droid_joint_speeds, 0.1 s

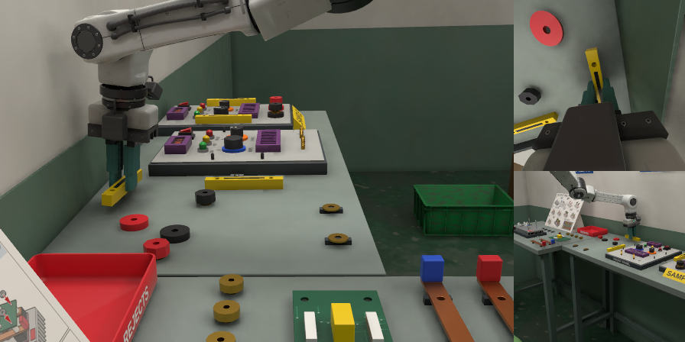R joints -29 51 68 50 -46 -73 -97, 923 -23 33, 10 -2 -99, 98 -18 11, 15. Torso joints 567. Base. Camera 734 823 310, -3 -95 -30, -100 3 -3

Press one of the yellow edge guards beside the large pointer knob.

[-0.37, -0.05, 0.45, 1.12, -0.11, -0.57, 0.96, 1.00, -0.002, 0.000, 0.000, 0.00]
